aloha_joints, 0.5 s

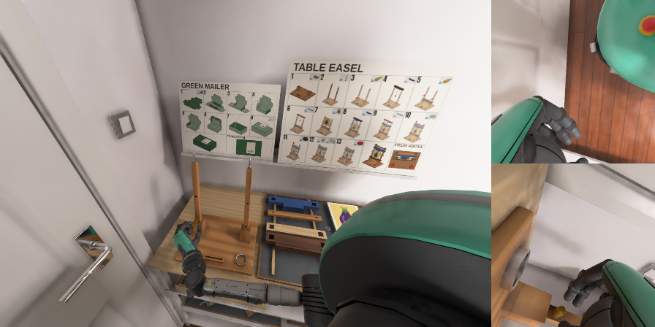R joints 12 15 -48 81 -77 -52 29, 540 -137 883, 68 -70 -20, 73 66 18, 24, tips 15 27 124, 24 67 125, 7 67 125, -10 40 66, -21 39 59. L joints -12 9 5 33 -2 -25 -4, 4 360 482, -68 16 -72, -73 -9 67, 25, tips 15 -27 124, 21 -67 126, 4 -66 125, -12 -68 122, -27 -70 109. Torso joints 370. Base. Head -36 31. Camera 84 -53 1450, 68 -50 -53, -59 -81 1
[-0.213, 0.164, 0.094, 0.575, -0.027, -0.441, -0.072, 0.26, 0.015, -0.027, 0.124, 0.021, -0.067, 0.126, 0.004, -0.066, 0.125, -0.012, -0.068, 0.122, -0.027, -0.070, 0.109, 0.218, 0.269, -0.829, 1.406, -1.343, -0.911, 0.507, 0.25, 0.015, 0.027, 0.124, 0.024, 0.067, 0.125, 0.007, 0.067, 0.125, -0.010, 0.040, 0.066, -0.021, 0.039, 0.059, 0.370, 0.000, 0.000, 0.000, -0.627, 0.542]

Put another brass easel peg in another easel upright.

[-0.212, 0.164, 0.094, 0.574, -0.028, -0.441, -0.071, 0.26, 0.015, -0.026, 0.124, 0.021, -0.067, 0.125, 0.004, -0.066, 0.125, -0.012, -0.068, 0.122, -0.027, -0.070, 0.109, -0.041, 0.295, -0.752, 1.756, -1.315, -1.196, 0.581, 0.25, 0.015, 0.027, 0.124, 0.023, 0.067, 0.125, 0.006, 0.067, 0.125, -0.010, 0.040, 0.065, -0.021, 0.039, 0.060, 0.371, 0.000, 0.000, 0.000, -0.625, 0.542]
